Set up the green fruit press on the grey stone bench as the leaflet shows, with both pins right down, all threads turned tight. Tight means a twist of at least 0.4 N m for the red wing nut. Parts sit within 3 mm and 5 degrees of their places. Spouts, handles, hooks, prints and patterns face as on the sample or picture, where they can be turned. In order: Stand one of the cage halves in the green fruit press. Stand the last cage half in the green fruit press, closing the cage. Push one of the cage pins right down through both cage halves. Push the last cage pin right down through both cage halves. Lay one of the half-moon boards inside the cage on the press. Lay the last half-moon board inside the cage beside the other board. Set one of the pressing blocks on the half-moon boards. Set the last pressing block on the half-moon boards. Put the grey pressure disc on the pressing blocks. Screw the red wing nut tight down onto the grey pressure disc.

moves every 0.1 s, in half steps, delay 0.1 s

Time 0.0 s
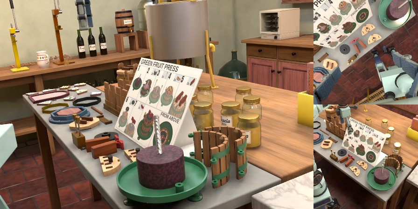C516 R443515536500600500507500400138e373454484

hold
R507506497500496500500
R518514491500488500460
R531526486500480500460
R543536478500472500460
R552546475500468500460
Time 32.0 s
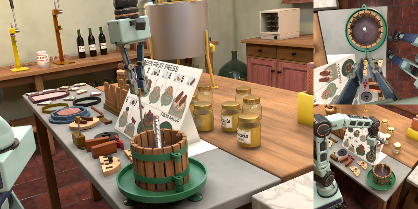C516 R481555493504600498423502436015e397455475

R502520499
R500522500
R500526500
R500534500
R500540500
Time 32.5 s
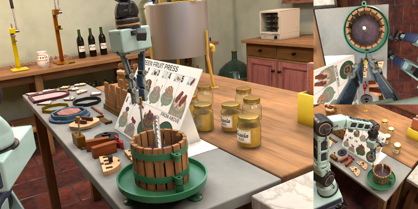C516 R481561493504600498423502436015e399455476

R500542500
R500542500
R500538500
R500532500
R500528500
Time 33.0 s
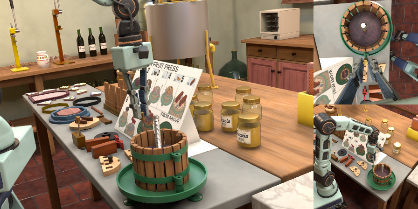C516 R481572492504600498423502436015e403457479

R498526501
R500526500
R500524500
R500520500
R498516501
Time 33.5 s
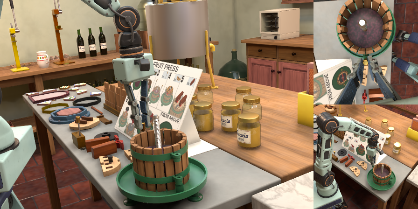C516 R481580492504600498423502436015e407458481

R500510500
hold
R500502500
hold
hold
R500500500
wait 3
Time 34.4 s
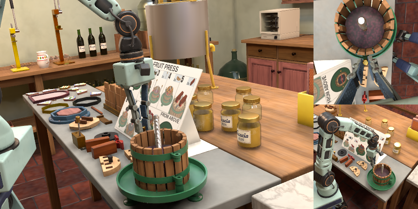C516 R481582492504600498423502436015e408458482

R500500500500500500518
hold
hold
hold
hold
hold
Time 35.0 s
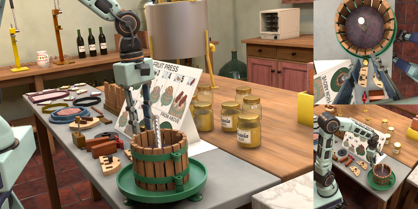C516 R481582492504600498423502436033e408458482

R500494500
R500476500
R500464500
R497464503
R493474514500500500504
R484486530
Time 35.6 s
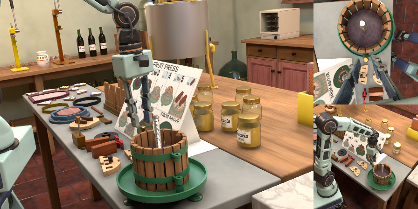C516 R480576493504600498423502436033e405457480

R472494550
R459500570501498502500
R449504583
R444508587501498502500
R443510589
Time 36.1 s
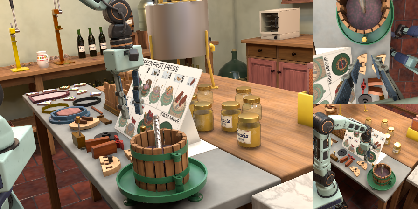C516 R472574508504600499424502435037e400456481

R442512588501498502500
R440514586
R437514585
R436514584501498504500
R436514582
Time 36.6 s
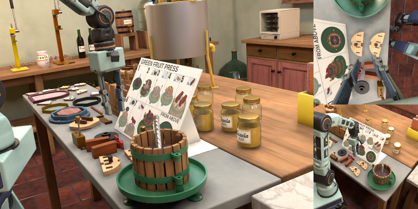C516 R456578532503600498425501434037e398457486

R433514581
R430514578503498501500
R428514574
R425516571
R423516567501498504500
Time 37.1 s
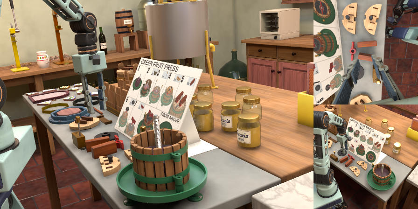C516 R437582553502600499426501433037e397459495

R424514558
R432512546
R449508529
R470504516503498501500
R488502507
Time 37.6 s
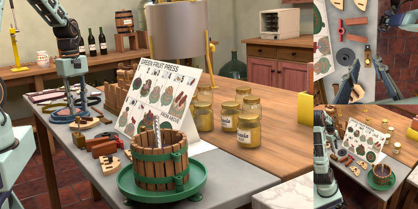C516 R419585568501600499426500433037e394461502

hold
R500500500
hold
R500506500
R502522499
R502532499
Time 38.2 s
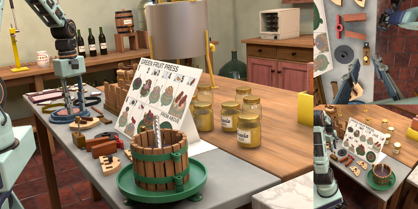C516 R417586569500600500427500432037e394461503

R500532500
R500526500
hold
hold
R500498500500500500463
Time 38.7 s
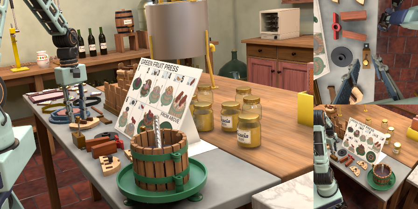C516 R417593568500600500427500432037e396463507

hold
hold
hold
hold
hold
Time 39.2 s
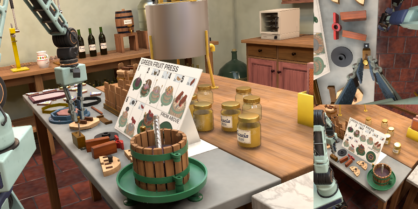C516 R417593568500600500427500432016e396463507

hold
hold
R500478500
R500454500
R502434499
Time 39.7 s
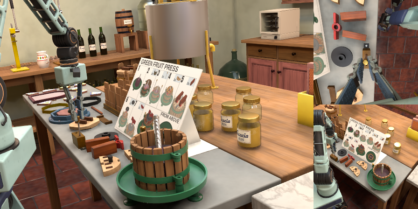C516 R417591569500600500427500432015e395463506

R504426499
R518438502
R535458501
R561468491500502500500
R580468474499502498500
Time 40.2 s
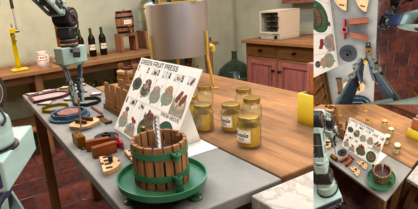C516 R421575569500600500427500432015e394459498

R591466459
R595470451
R593472448499502498500
R593474441
R590476438
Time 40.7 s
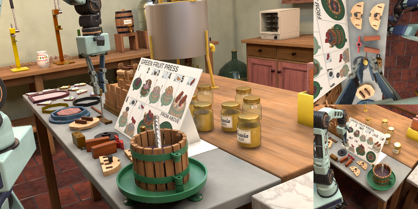C516 R445567558501600500426500433015e398458493

R588478435
R587478431499502498500
R585480427
R583482426
R582482424499500498500
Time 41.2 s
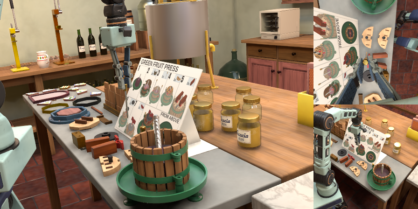C516 R469560539501600500425501434015e403458489

R578480421
R575480418499502498500
R572484417
R571486414
R563486410499502496500e523506493
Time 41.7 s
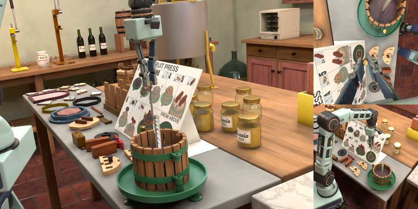C516 R490556517502600500425501434015e410460486

R559486405
R552486404
R548488399
R538492396
R526492393499502498500
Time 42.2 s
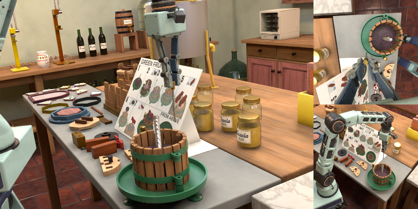C516 R505552491503600499424502435015e417462482

R512494390
R497498391
R481500398499500498500
R468502409
R470502435499502498500
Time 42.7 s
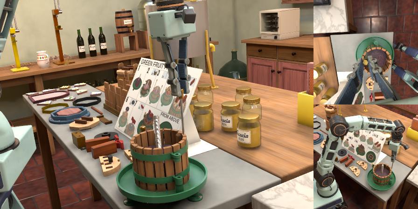C516 R507551462504600500424503435015e418461474

R479502459
R488502481
hold
R500498500498500501500
hold
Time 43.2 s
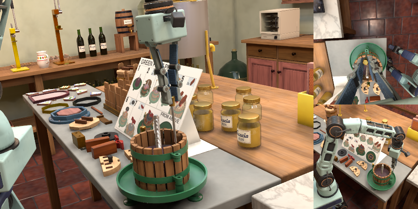C516 R502552452505600499423503436015e415460471

R501500502
hold
hold
R500508500
R500518500
R502524499
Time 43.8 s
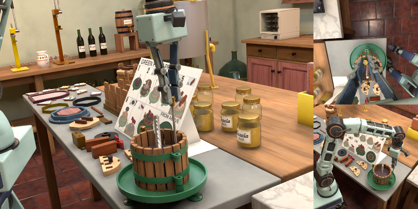C516 R502552452504600499423503436015e415460471

R500524500
R500522500
R500520500
R500522500
R500526500
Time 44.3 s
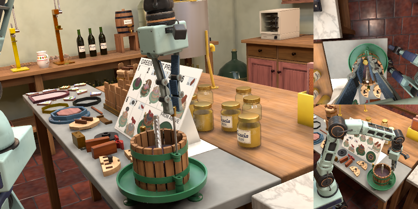C516 R502558452504600499423503436015e417461472

R498532501
R500538500
R500544500
R500544500
R500538500
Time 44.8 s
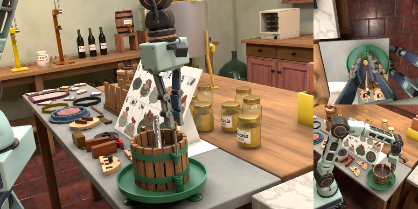C516 R502568452504600499423502436015e420462472

R500532500
R500528500
R500526500
R500526500
R500526500
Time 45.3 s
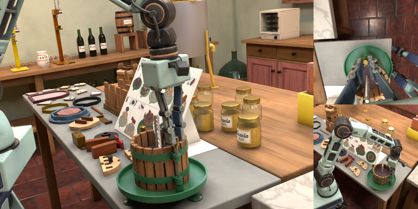C516 R502577452504600499423503436015e424464472

R500520500
R500514500
R498510501
R498506501
hold
